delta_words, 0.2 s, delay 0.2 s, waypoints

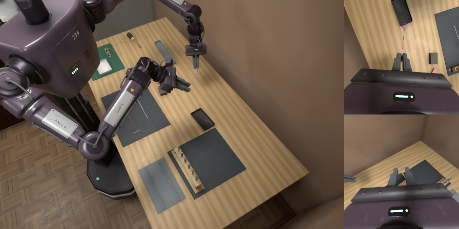R 32 740 636, 82 57 -2, -3 0 -100, 19. L 95 902 927, 3 93 -38, -99 -1 -10, 5. Base. Camera 1905, -4 83 55, 100 5 0

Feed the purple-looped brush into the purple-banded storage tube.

R right 0 tipleft 1 L left 52 down 19 near 111 tipnear 5 ccw 1 tipright 1 open 1 B500501500
